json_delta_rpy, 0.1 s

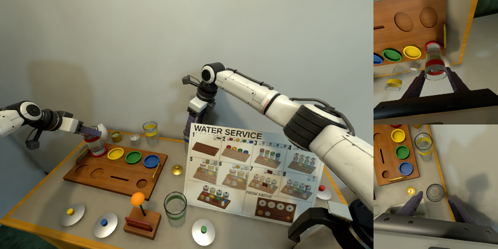R 666 -180 161, 20 17 -97, 66 -75 0, 84. L 765 261 139, 55 -29 -78, 47 88 0, 67. Base. Head -14 38. Camera 154 -21 589, 77 -19 -61, -24 -97 0

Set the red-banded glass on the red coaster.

{"left": {"position": {"x": 0.2, "y": -0.1, "z": -2.2}, "grip": 0.44}}
